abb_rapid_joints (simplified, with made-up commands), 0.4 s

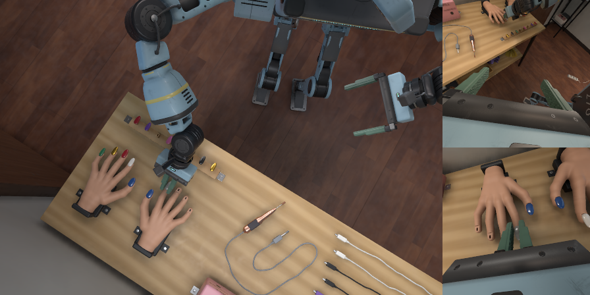R joints -36 131 42 93 -128 46 89, 673 -421 54, 64 -27 -72, -38 -93 2, 12. L joints 109 42 -48 131 -87 74 17, 405 49 268, 21 -72 -66, -95 -31 4, 110. Torso joints 348. Camera 684 -252 1069, -16 -2 -99, -16 99 0
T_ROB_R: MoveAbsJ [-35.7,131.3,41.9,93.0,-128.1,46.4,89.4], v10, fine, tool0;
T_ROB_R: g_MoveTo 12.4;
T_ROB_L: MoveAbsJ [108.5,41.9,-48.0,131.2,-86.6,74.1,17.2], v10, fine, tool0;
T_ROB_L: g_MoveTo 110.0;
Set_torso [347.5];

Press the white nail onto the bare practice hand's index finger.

T_ROB_R: MoveAbsJ [-37.4,131.8,41.9,92.3,-129.4,45.8,90.9], v30, fine, tool0;
T_ROB_R: g_MoveTo 0.0;
T_ROB_L: MoveAbsJ [108.5,41.8,-48.1,131.0,-86.7,74.1,17.1], v10, fine, tool0;
